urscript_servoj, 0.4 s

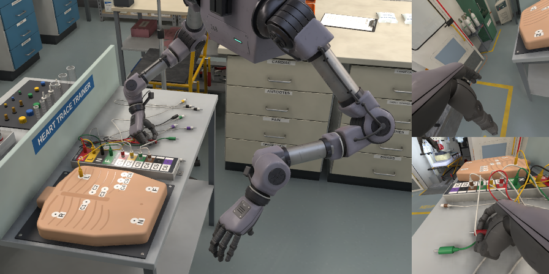R joints -26 35 92 86 -63 -38, 198 -315 4, -42 48 -77, 84 52 -14, 0, tips 15 35 108, 22 56 112, 5 45 64, -12 42 56, -28 39 51. L joints -34 37 124 15 -50 26, 329 382 140, 0 0 -100, -100 0 0, 96, tips 15 12 123, 26 -105 124, 5 -106 125, -16 -106 122, -40 -102 103. Torso joints 617. Base. Camera 852 1061 1044, -45 -69 -56, -83 55 -1
servoj([-0.4484, 0.6143, 1.6013, 1.4993, -1.1034, -0.6665]) # right
rq_move(254) # right
set_thumb([0.015, 0.035, 0.108]) # right
set_index([0.022, 0.056, 0.112]) # right
set_middle([0.005, 0.045, 0.064]) # right
set_ring([-0.012, 0.042, 0.056]) # right
set_little([-0.028, 0.039, 0.051]) # right
servoj([-0.5995, 0.6492, 2.1647, 0.2549, -0.8728, 0.4575]) # left
rq_move(0) # left
set_thumb([0.015, 0.012, 0.123]) # left
set_index([0.026, -0.105, 0.124]) # left
set_middle([0.005, -0.106, 0.125]) # left
set_ring([-0.016, -0.106, 0.122]) # left
set_little([-0.040, -0.102, 0.103]) # left
set_torso([0.617])
set_base([0.000, 0.000, 0.0000])

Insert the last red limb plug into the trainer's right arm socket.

servoj([-0.4365, 0.6039, 1.5817, 1.4952, -1.1149, -0.6700]) # right
rq_move(217) # right
set_thumb([0.015, 0.025, 0.109]) # right
set_index([0.023, 0.066, 0.109]) # right
set_middle([0.005, 0.044, 0.074]) # right
set_ring([-0.011, 0.040, 0.068]) # right
set_little([-0.027, 0.038, 0.060]) # right
servoj([-0.6016, 0.6592, 2.1671, 0.2561, -0.8718, 0.4660]) # left
set_torso([0.615])
